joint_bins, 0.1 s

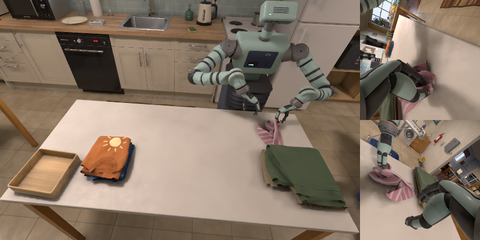R joints 60 54 -29 109 99 -83 26, 541 -128 961, 8 11 -99, 60 79 14, 45, tips 13 11 105, 17 69 105, 3 68 105. L joints 48 46 -34 116 87 -80 -11, 491 93 850, 34 1 -94, -5 100 0, 8, tips 13 -28 104, 18 -50 105, 4 -48 105. Torso joints 187. Base. Camera 1315 -473 1610, -72 -3 -70, -6 100 2

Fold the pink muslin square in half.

128 128 128 128 128 128 128 143 128 128 128 128 128 128 128 128 128 128 128 128 128 128 128 128 3 128 128 128 128 129 128 128 129 128 128 128 128 128
